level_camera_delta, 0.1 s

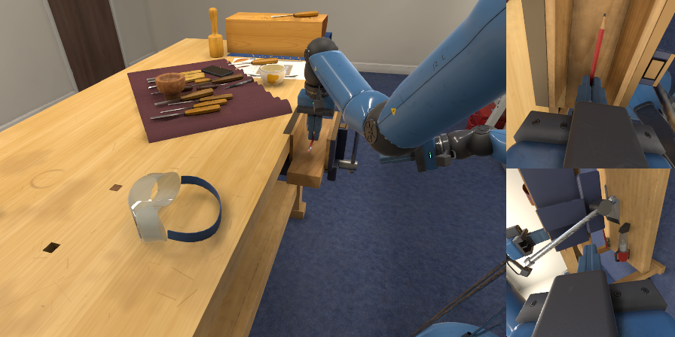R 339 492 760, -89 37 28, 35 93 -12, 0. L 155 446 820, 0 100 6, 95 2 -31, 6. Camera 1253, -2 56 83, 100 3 0

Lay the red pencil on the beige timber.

R500500500500500500501 L499538499497500500495
